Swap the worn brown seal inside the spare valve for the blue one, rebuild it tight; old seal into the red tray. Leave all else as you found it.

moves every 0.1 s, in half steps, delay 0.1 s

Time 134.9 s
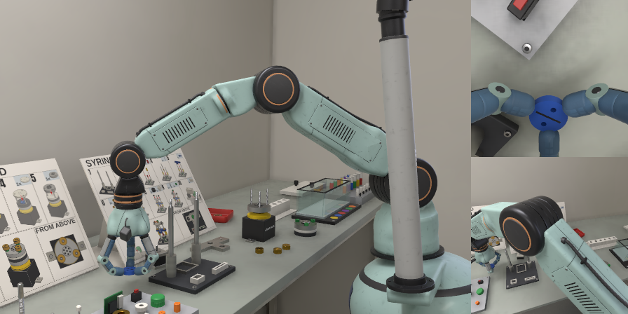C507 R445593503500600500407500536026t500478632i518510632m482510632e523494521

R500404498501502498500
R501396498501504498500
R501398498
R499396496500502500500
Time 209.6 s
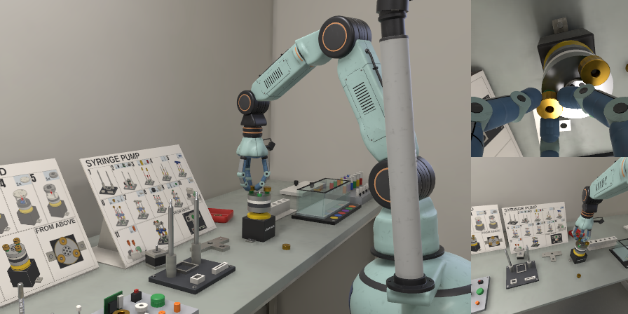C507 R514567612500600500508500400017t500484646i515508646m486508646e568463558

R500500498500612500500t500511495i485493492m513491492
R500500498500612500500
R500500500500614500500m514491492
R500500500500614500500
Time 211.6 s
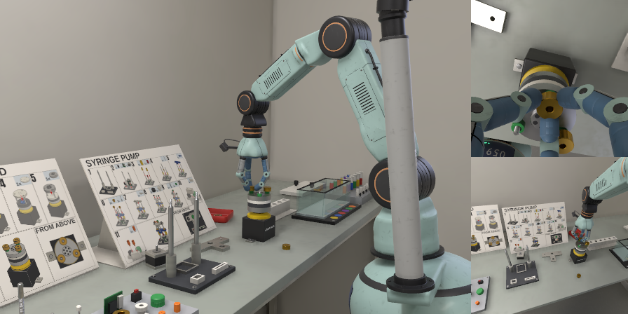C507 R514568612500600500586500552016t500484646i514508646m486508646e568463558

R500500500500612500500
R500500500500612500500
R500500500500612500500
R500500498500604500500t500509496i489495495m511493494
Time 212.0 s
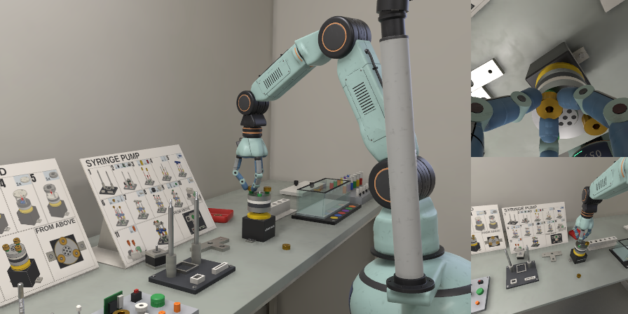C507 R514568612500600500595500470016t500484646i514508646m486508646e568463558

R500500498500568500500t500503498i496498498m504497498
R500500500500526500500t500499500i501500500m499500500
R500500500500506500500t500497500i502502500m497501500
Rt500497500i502502500m497501500
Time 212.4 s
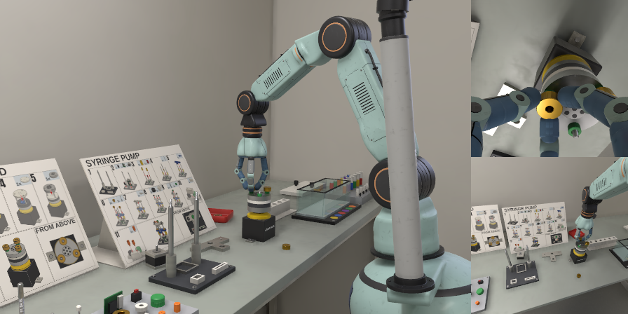C507 R514568612500600500581500442020t500482646i516509647m484509646e568463558

hold
hold
R500500500500452500500m499501500
R500500500500406500500t500499500i501501500
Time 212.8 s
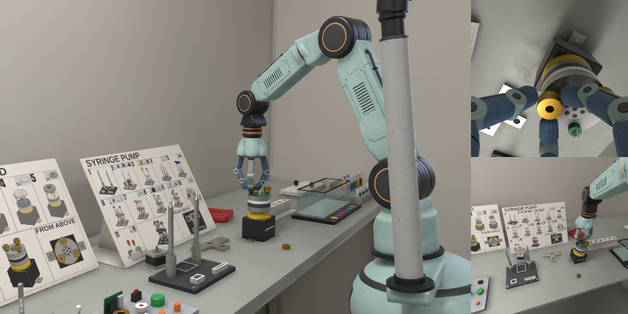C507 R514568612500600500589500454024t500480646i517510647m482510646e568463558

R500500500500390500500
R500500500500388500500
R500500500500388500500
R500500500500388500500
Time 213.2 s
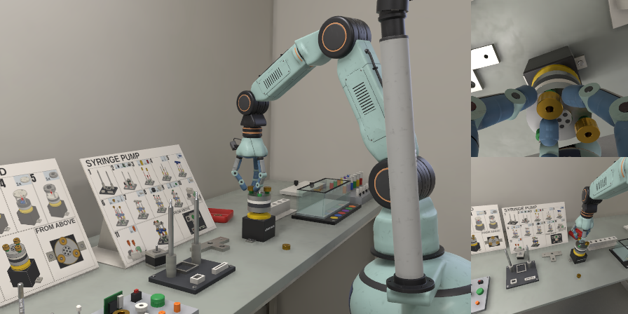C507 R514568612500600500593500536026t500479646i518511647m482510646e568463558

R500500500500388500500
R500500500500388500500
R500500500500386500500
R500500500500386500500
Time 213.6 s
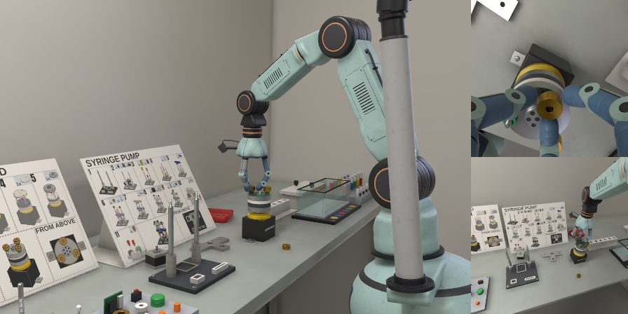C507 R514568612500600500534500594026t500479646i518511647m482510646e568463558

R500500500500388500500
R500500500500388500500
R500500500500390500500
R500500500500388500500
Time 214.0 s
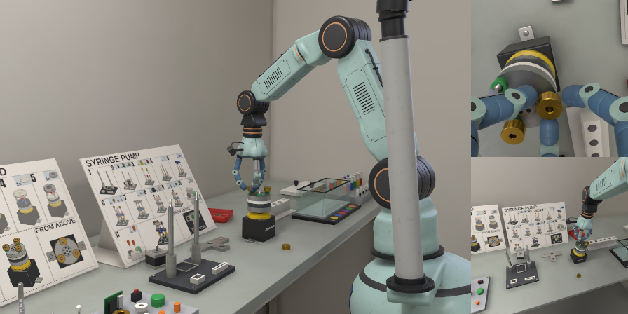C507 R514568612500600500453500588026t500479646i518511647m482510646e568463558

R500500500500388500500
R500500500501386498500
R500500500501388498500
R500500500500388500500
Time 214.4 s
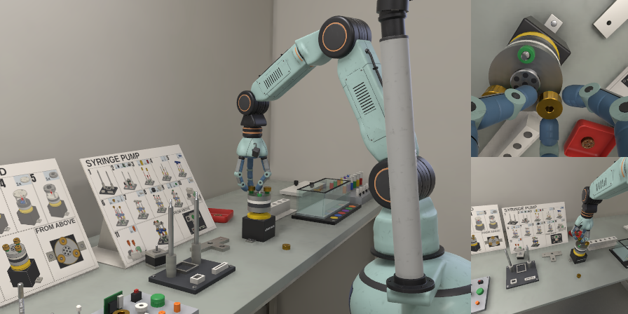C507 R514568612500600500403500523026t500479646i518511647m482510646e568463558

R500500500500386500500
R500500500500386500500
R500500500500388500500
R500500500500388500500
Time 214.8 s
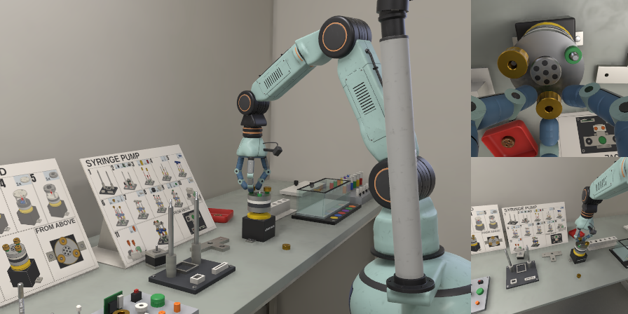C507 R514568612500600500419500441026t500479646i518511647m482510646e568463558

R500500500500388500500
R500500500502388500500
R500500500502388500500
R500500500500388498500
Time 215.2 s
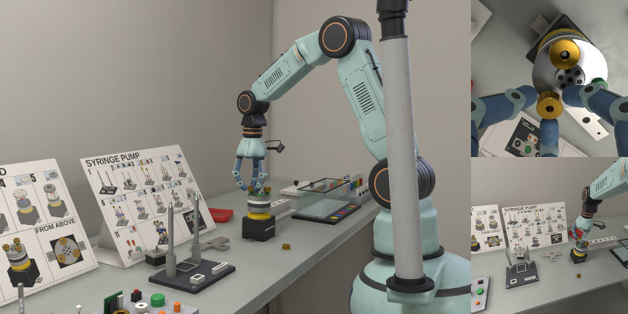C507 R514568612500600500490500400026t500479646i518511647m482510646e568463558

R500500500500388498500
R500500500500396500500t500504500i496497500m504498500
R500500500500432500500
R500500500500474500500t500504500i495497500m504498500
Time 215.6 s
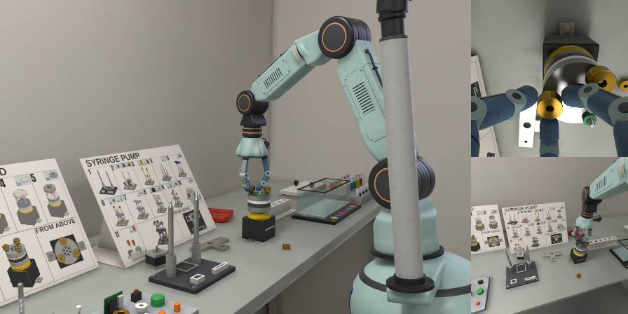C507 R514568612500600500557500418021t500482646i516509647m484509647e568463558

R500500500500494500500t500504500i495497500m500501500
Rt500502499i496498498m503498498
Rt500506497i491494494m510495495
Rt500508496i489493493m512493494
R500500500500508500500m511494495
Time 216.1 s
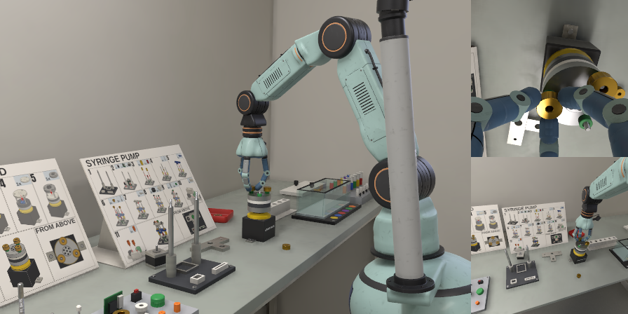C507 R514568612500600500560500420018t500483646i514508647m485508646e568463558

R500500500500548500500
R500500500500590502500
R500500500500608502500t500508496i488494493m511494494
R500498500500612500500t500509496i486493493m512493494
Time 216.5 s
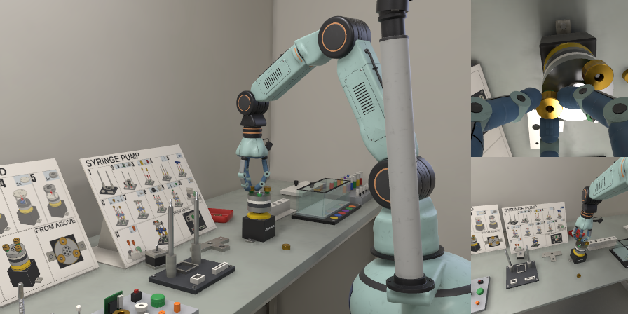C507 R514568612500600500518500402017t500483646i515508646m486508646e568463558

R500498500500610500500t500511495i485492492m514492493
R500500500500612500500
R500500500500614500500
R500498500498612500500
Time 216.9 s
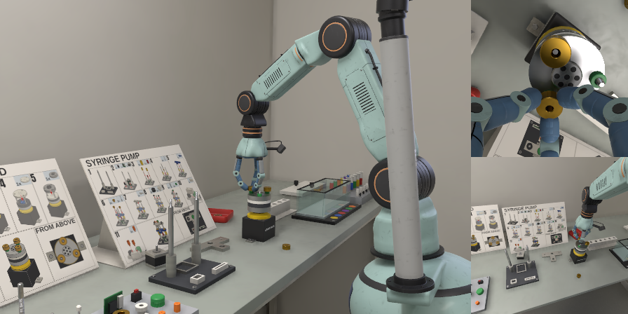C507 R514568612500600500439500421017t500484646i514508646m486508646e568463558

R500498500498612500500
R500500500500612500500
R500500498500614500500
R500498498500614500500
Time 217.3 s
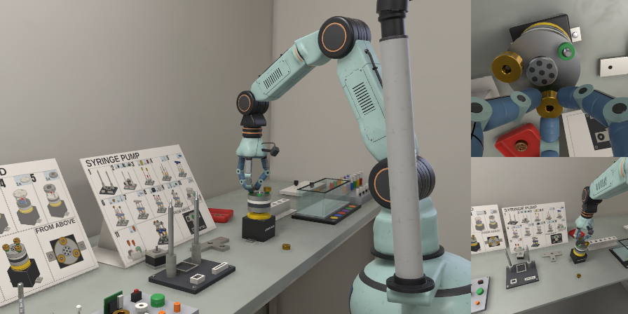C507 R514568612500600500400500494017t500484646i515507646m486508646e568463558

R500498500500614500500
R500498498500612500500
R500498498500612502500
R500498500500612502500
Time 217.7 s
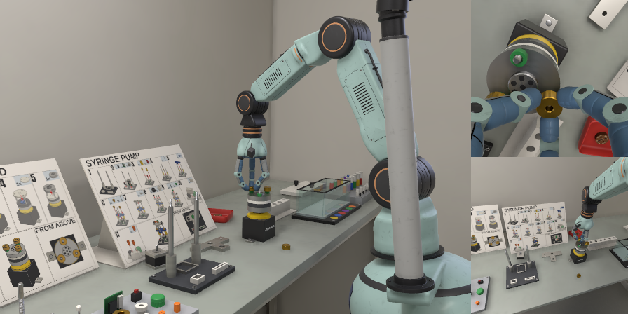C507 R514568612500600500430500571017t500484646i514508646m486508646e568463558

R500498500500612500500
R500498498500612500500i485493492m513491492
R500498498500612502500
R500498500500614502500
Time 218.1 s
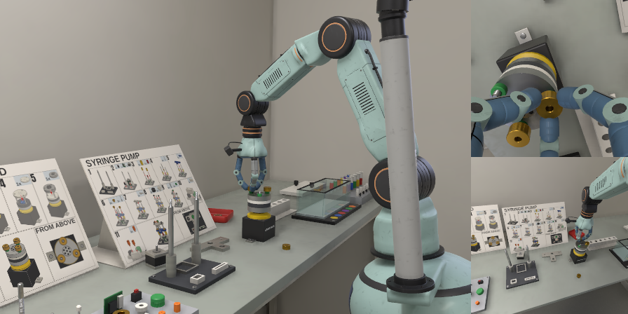C507 R514568612500600500507500600017t500484646i514508646m486508646e568463558

R500498500500612500500
R498498500500612500500
R500498500500612502500
R500498500500614502500
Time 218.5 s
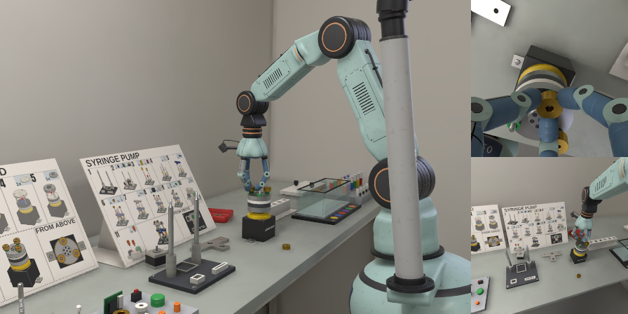C507 R514568612500600500580500561017t500484646i514508646m485508646e568463558

R500498500500614500500
R500498500500614500500
R500498500500612500500
R500498500500604500500t500508496i489494494m511494494
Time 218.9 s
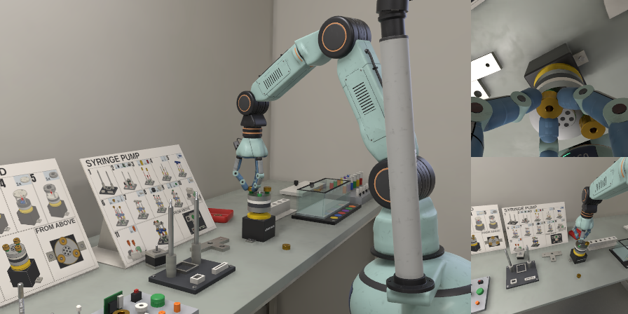C507 R514568612500600500598500480017t500484646i514508646m485508646e568463558

R500498500500568500500t500503499i496498498m504498498
R500498500500526500500t500499500i501501500m499500500
R500498500500506500500t500497500i502502500m497501500
Rt500497500i502502500
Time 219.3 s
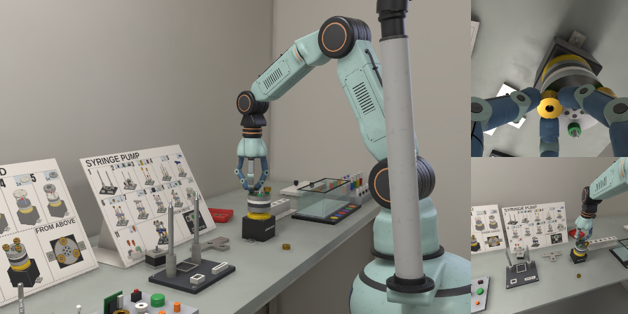C507 R514568612500600500582500442020t500482647i516509647m484509647e568463558

hold
R500500500500500500500i502501500m499501500
R500500500500492500500t500499500
R500500500500452500500
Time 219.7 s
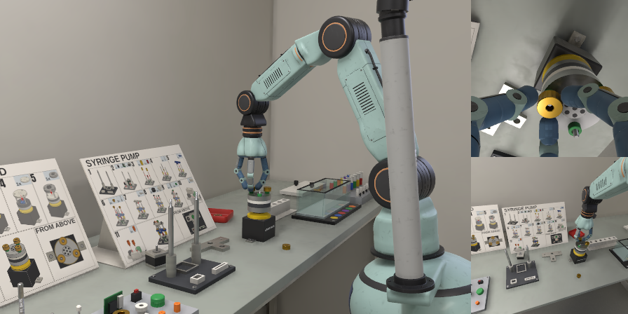C507 R514567612500600500583500444025t500480646i518511647m482510646e568463558

R500500500500410500500
R500500500500392500500
R500500500500388500500
R500500500500386500500
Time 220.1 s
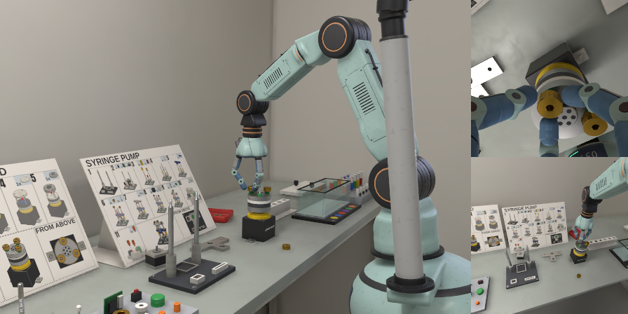C507 R514567612500600500599500516026t500479646i518511647m482510646e568463558

R500500500500388500500
R500500500500390500500
R500500500500388500500
R500500500500388500500
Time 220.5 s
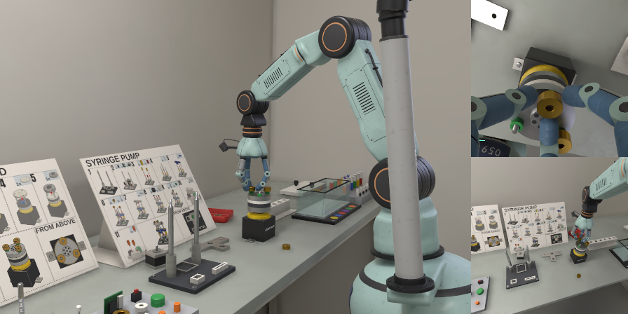C507 R514567612500600500554500584026t500479646i518511647m482510646e568463558

R500500500500388500500
R500500500500388500500
R500500500500386500500
R500500500500386500500
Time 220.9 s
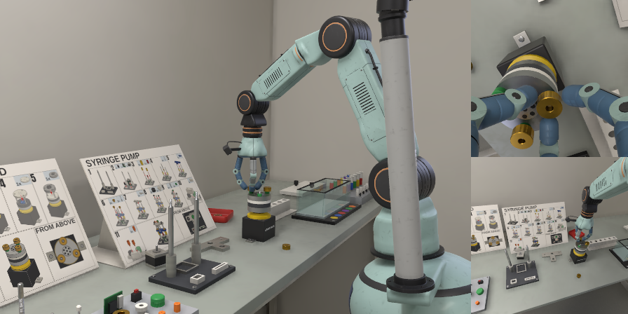C507 R514567612500600500472500596026t500479646i518511647m482510646e568463558

R500500500500388500500
R500500500502388500500
R500500500502386500500
R500500500500388498500
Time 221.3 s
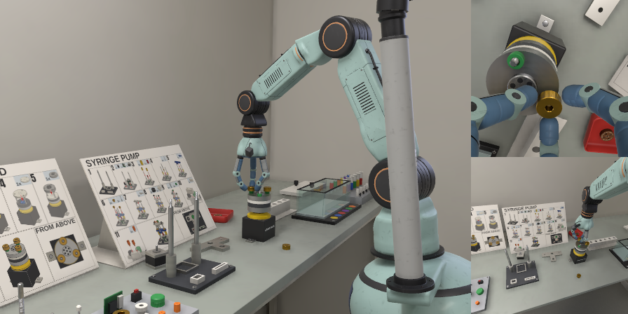C507 R514567612500600500409499542026t500479646i518511647m482510646e568462558

R500500500500388498500
R500502500500388500500
R500500500500388500500
R500500500500388500500
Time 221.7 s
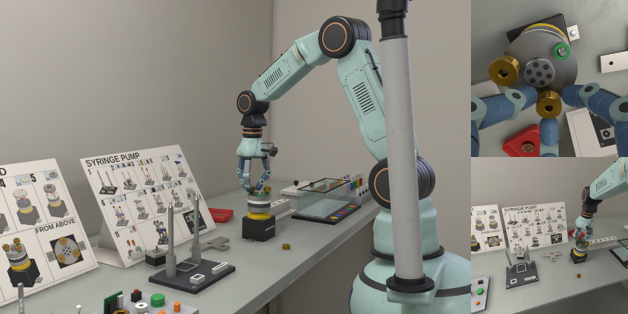C507 R514568612500600500408500461026t500479646i518511647m482510646e568463558

R500500500500386500500
R500500500502388500500
R500500500502388500500
R500500500500388500500
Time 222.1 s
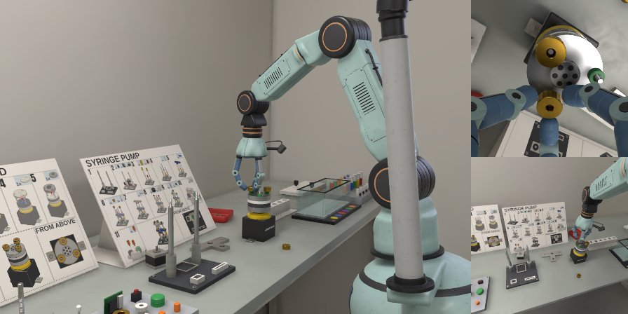C507 R514568612500600500470500405026t500479646i518511647m482510646e568463558

R500500500500388500500
R500500500500386500500
R500500500502394500500t500505500i495497500m504498500
R500500500502432500500
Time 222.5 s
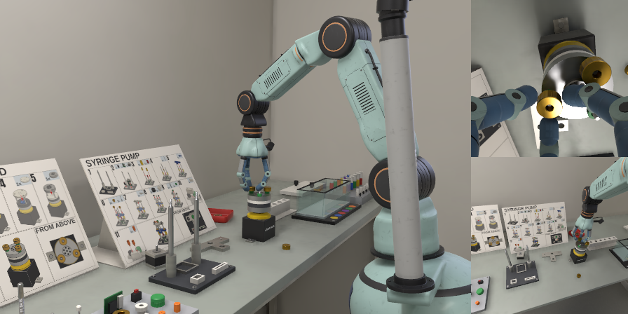C507 R514568612500600500550500413024t500480646i518510647m483510646e568463558

R500500500500474500500t500505500i495497500m504498500
Rt500499500i499499499m504498500
Rt500508496i489493494m510495495
Rt500516492i480488487m519489488
Rt500517491i479488487m519489487
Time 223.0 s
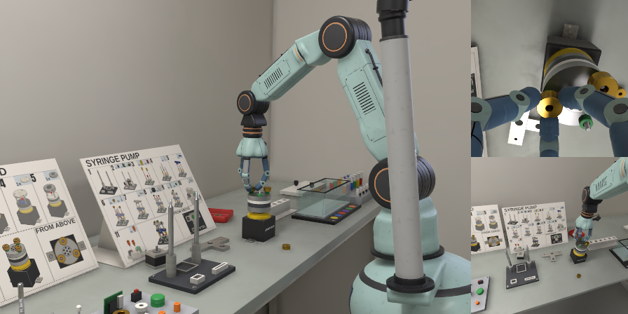C507 R514568612500600500559500420017t500483646i514508646m486508646e568463558

R500500500500506500500t500516492i480489488
R500498498500542500500
R500498498500582500500
R500498500500600500500t500516492i479489487m519488487
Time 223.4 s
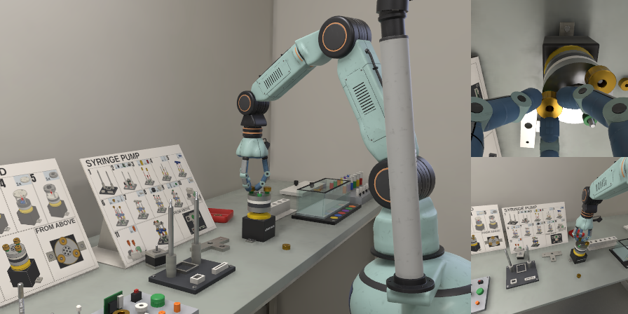C507 R514568612500600500531500405016t500484646i515507646m486508646e568463558

R500498500500602500500t500518490i476488485m522487485
R500498500500602500500t500520489i474487483m524485483
R500498500500600500500t500521488i473487481m525484481
R500498500500602500500
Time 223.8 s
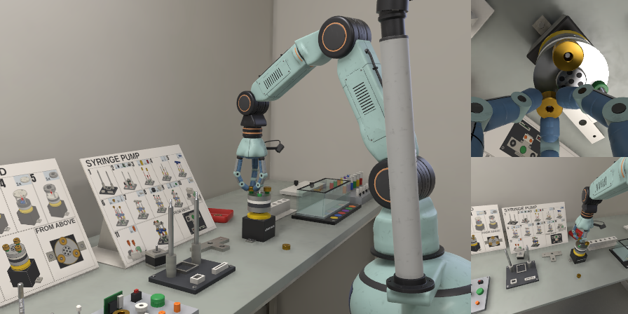C507 R514568612500600500456500410015t500484646i514507646m487508646e568463558

R500498500500602500500
R500498500500604502500
R500498500500602502500
R500498500498602500500
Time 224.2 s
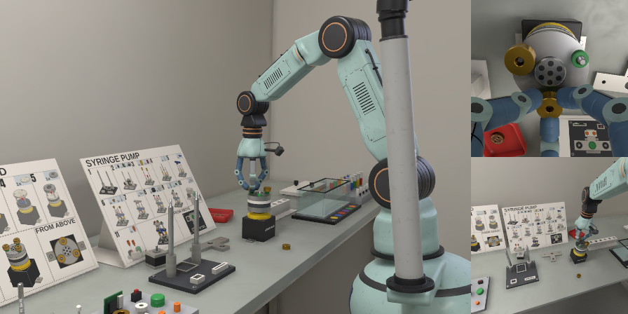C507 R514568612500600501406500466015t500484646i514507646m486508646e568463558

R498498500498602500500
R500498500500604500500
R500498500500602500500i472488482
R500498500500604500500
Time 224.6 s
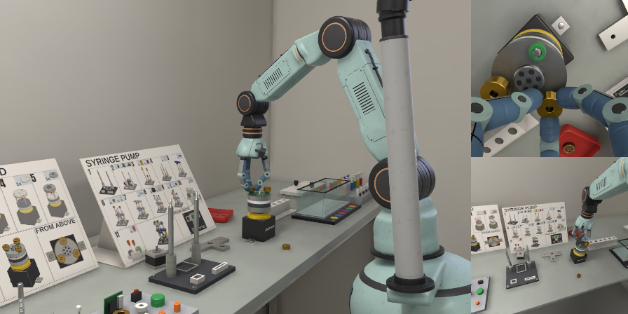C507 R514568612500600500409500542015t500484646i514507646m486508646e568463558

R500498500500602500500
R500498500500602502500
R500498500500602502500
R500498500500602500500
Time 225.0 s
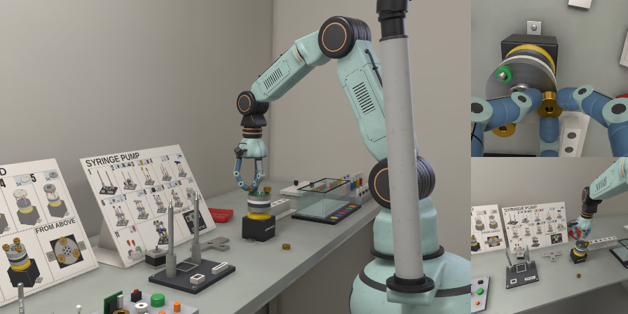C507 R514568612500600500464500593015t500484646i514507646m486508646e568463558

R500498500500602500500
R500498500500602500500
R500498500500602500500
R500498500500602500500
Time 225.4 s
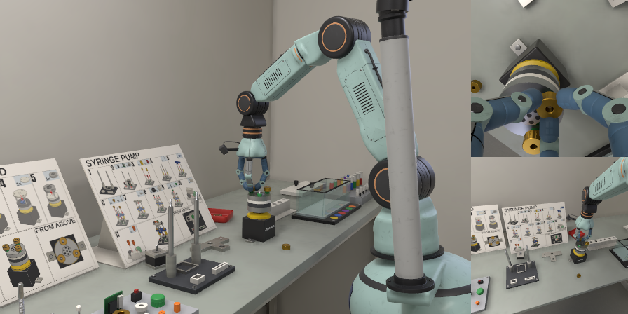C507 R514568612500600500539500592015t500484646i514507646m486508646e568463558

R500498500500602500500
R500498500500598500500
R502498500500594500500i473488482m525483481
R502498500500586500500t500518491i475490485m522484484
